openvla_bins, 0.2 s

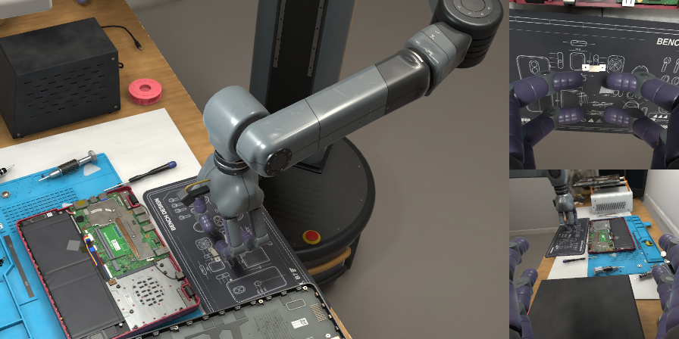R -395 -300 1371, 48 81 -35, -86 36 -35, 151, tips 22 -87 176, 22 87 176, -22 87 176, -22 -87 176. L -48 115 1301, -9 71 70, -50 -64 58, 24, tips 23 22 156, 22 -22 157, -22 -21 156, -22 21 156. Camera 1039, 9 -71 -70

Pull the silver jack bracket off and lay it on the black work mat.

128 128 128 128 128 128 255 128 128 128 128 128 128 128 128 128 128 128 128 128 126 126 127 128 128 45 128 131 128 128 125 128 128 124 128 128 132 128
